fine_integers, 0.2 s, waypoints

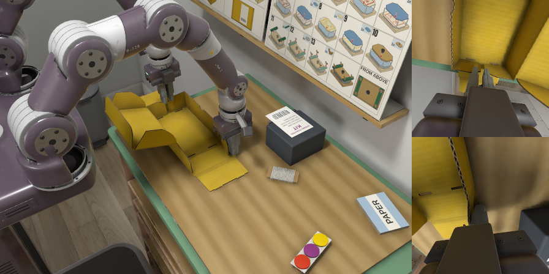R 499 -169 27, 1 0 -100, 100 1 1, 0. L 434 97 76, 2 0 -100, -100 -1 -2, 13. Base. Camera 43 -857 814, 35 66 -67, 85 -52 -6
49925,-16949,2722,22133,22249,62,0,43376,9737,7575,-22221,22031,-141,1262,0,0,0

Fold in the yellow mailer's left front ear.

47733,-15133,3263,22145,22267,11,0,43206,9759,6815,-22269,22128,5,1290,15,0,2
